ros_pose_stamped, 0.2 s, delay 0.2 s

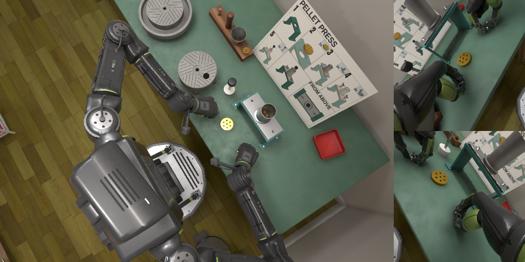R 400 -69 15, 2 0 -100, 86 52 2, 8, tips 15 34 124, 24 56 125, 6 59 125, -10 43 56, -22 42 51. L 369 141 15, 2 0 -100, -88 48 -2, 9, tips 15 -34 124, 23 -57 125, 6 -58 126, -10 -43 56, -22 -41 51. Base. Camera 212 -32 1106, 7 12 -99, 86 -52 0
right_pose: {position: {x: 0.4003, y: -0.0686, z: 0.0147}, orientation: {x: 0.492, y: 0.870, z: 0.006, w: 0.006}}
right_gripper: {position: 0.0080}
right_thumb: {thumb_x: 0.0152, thumb_y: 0.0343, thumb_z: 0.1239}
right_index: {index_x: 0.0238, index_y: 0.0559, index_z: 0.1255}
right_middle: {middle_x: 0.0059, middle_y: 0.0588, middle_z: 0.1251}
right_ring: {ring_x: -0.0105, ring_y: 0.0427, ring_z: 0.0559}
right_little: {little_x: -0.0220, little_y: 0.0419, little_z: 0.0510}
left_pose: {position: {x: 0.3691, y: 0.1407, z: 0.0148}, orientation: {x: -0.510, y: 0.860, z: -0.006, w: 0.011}}
left_gripper: {position: 0.0088}
left_thumb: {thumb_x: 0.0152, thumb_y: -0.0338, thumb_z: 0.1238}
left_index: {index_x: 0.0234, index_y: -0.0567, index_z: 0.1252}
left_middle: {middle_x: 0.0060, middle_y: -0.0585, middle_z: 0.1255}
left_ring: {ring_x: -0.0104, ring_y: -0.0428, ring_z: 0.0561}
left_little: {little_x: -0.0221, little_y: -0.0413, little_z: 0.0509}
base: {forward: 0.0000, left: 0.0000, turn_left: 0.000}

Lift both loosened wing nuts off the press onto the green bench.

right_pose: {position: {x: 0.4007, y: -0.0691, z: 0.0146}, orientation: {x: 0.493, y: 0.870, z: 0.007, w: 0.006}}
right_gripper: {position: 0.0214}
right_thumb: {thumb_x: 0.0152, thumb_y: 0.0263, thumb_z: 0.1243}
right_index: {index_x: 0.0241, index_y: 0.0660, index_z: 0.1258}
right_middle: {middle_x: 0.0059, middle_y: 0.0659, middle_z: 0.1256}
right_ring: {ring_x: -0.0106, ring_y: 0.0423, ring_z: 0.0561}
right_little: {little_x: -0.0214, little_y: 0.0413, little_z: 0.0512}
left_pose: {position: {x: 0.3697, y: 0.1410, z: 0.0150}, orientation: {x: -0.510, y: 0.860, z: -0.006, w: 0.011}}
left_gripper: {position: 0.0228}
left_thumb: {thumb_x: 0.0151, thumb_y: -0.0260, thumb_z: 0.1241}
left_index: {index_x: 0.0236, index_y: -0.0667, index_z: 0.1255}
left_middle: {middle_x: 0.0060, middle_y: -0.0677, middle_z: 0.1260}
left_ring: {ring_x: -0.0107, ring_y: -0.0422, ring_z: 0.0566}
left_little: {little_x: -0.0221, little_y: -0.0413, little_z: 0.0519}
base: {forward: -0.0002, left: 0.0001, turn_left: 0.000}
